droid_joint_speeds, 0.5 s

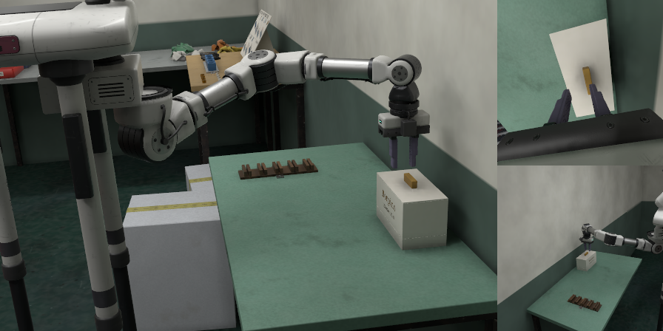R joints -39 105 93 77 75 90 -126, 840 1 183, 1 0 -100, 100 -2 1, 34. Torso joints 644. Base. Camera 321 -1428 708, 10 94 -33, 99 -12 -6

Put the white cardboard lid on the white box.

[-0.21, 0.07, -0.14, 0.37, -0.06, 0.04, -0.18, 0.45, 0.000, 0.000, 0.000, 0.000]
